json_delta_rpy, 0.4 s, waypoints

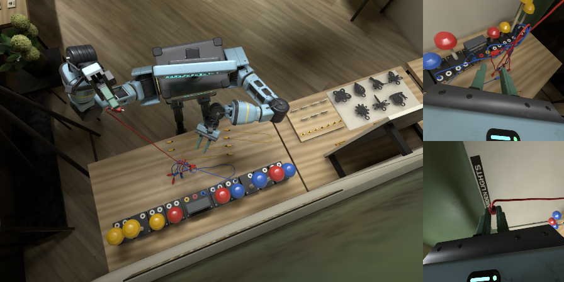R 429 -293 1592, 92 38 -4, -1 -6 -100, 13. L 453 -40 1097, 60 -50 -63, -64 -77 0, 31. Base. Camera 813 -128 2208, -33 13 -94, 24 97 5

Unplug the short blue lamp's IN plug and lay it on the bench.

{"right": {"position": {"x": -0.1, "y": 0.0, "z": 0.3}, "rotation": {"roll": -0.1, "pitch": -0.1, "yaw": -0.1}, "grip": 0.00}, "left": {"position": {"x": 38.3, "y": 102.9, "z": -89.6}, "rotation": {"roll": 1.8, "pitch": 2.1, "yaw": 20.8}}, "base": {"forward": 0.1, "left": -0.2, "turn_left": 0.0}}
